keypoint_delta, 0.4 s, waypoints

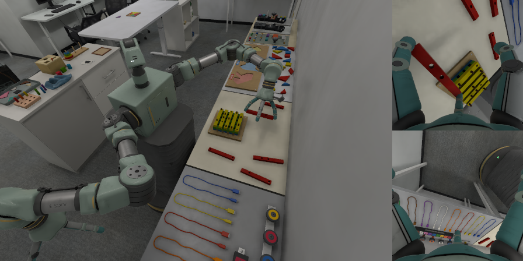R -446 640 141, 0 100 0, 50 0 87, 142, tips 0 -108 127, 96 55 129, -96 55 129. L 303 708 708, -21 87 -45, -38 -49 -78, 142, tips 0 80 146, 80 -40 142, -81 -41 141. Base. Camera 838, -4 75 66, 100 5 0

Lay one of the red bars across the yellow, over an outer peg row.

R500500500t500499499i500500500m500500500 L387501477512501494497500502t500500500i485503505m515503506 B500500500
